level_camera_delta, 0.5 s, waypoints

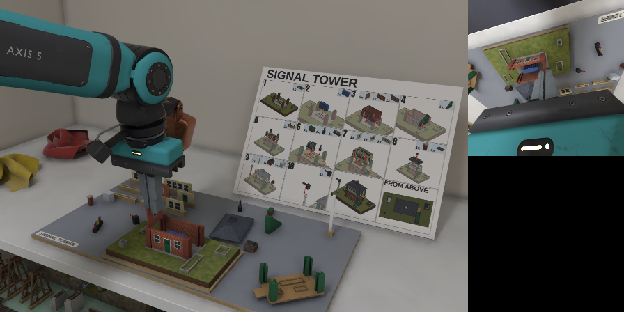R -129 352 677, 4 99 10, -90 0 44, 2. Camera 450, 1 36 93, 100 -2 0

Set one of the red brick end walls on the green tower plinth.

R502534504489500505499
